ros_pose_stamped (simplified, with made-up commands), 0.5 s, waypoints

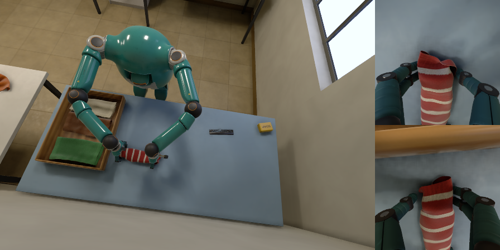R 598 -28 16, -1 0 -100, -100 3 1, 65, tips 0 -49 146, 12 34 146, -12 33 146. L 609 181 16, 0 -1 -100, 100 -4 0, 64, tips 0 42 145, 12 -39 146, -12 -39 146. Base. Camera 803 302 1117, -38 4 -92, -13 99 10
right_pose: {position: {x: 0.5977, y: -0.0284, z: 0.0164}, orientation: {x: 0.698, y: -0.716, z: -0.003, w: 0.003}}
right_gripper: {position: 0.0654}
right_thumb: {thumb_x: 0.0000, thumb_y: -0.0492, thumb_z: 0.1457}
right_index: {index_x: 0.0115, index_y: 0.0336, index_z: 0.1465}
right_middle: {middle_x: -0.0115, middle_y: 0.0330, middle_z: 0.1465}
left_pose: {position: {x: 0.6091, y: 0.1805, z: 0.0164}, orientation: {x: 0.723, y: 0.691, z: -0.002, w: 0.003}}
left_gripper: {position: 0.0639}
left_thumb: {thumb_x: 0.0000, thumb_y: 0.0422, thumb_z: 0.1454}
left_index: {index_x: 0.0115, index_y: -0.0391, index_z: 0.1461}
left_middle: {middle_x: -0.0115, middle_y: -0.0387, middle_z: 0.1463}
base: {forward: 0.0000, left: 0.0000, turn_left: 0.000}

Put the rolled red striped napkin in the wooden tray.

right_pose: {position: {x: 0.5987, y: -0.0288, z: 0.0152}, orientation: {x: 0.698, y: -0.716, z: -0.002, w: 0.002}}
right_gripper: {position: 0.0578}
right_thumb: {thumb_x: 0.0000, thumb_y: -0.0495, thumb_z: 0.1456}
right_index: {index_x: 0.0115, index_y: 0.0252, index_z: 0.1465}
right_middle: {middle_x: -0.0115, middle_y: 0.0245, middle_z: 0.1465}
left_pose: {position: {x: 0.6096, y: 0.1806, z: 0.0155}, orientation: {x: 0.723, y: 0.691, z: -0.001, w: 0.004}}
left_gripper: {position: 0.0474}
left_thumb: {thumb_x: 0.0000, thumb_y: 0.0329, thumb_z: 0.1454}
left_index: {index_x: 0.0115, index_y: -0.0318, index_z: 0.1461}
left_middle: {middle_x: -0.0115, middle_y: -0.0303, middle_z: 0.1463}
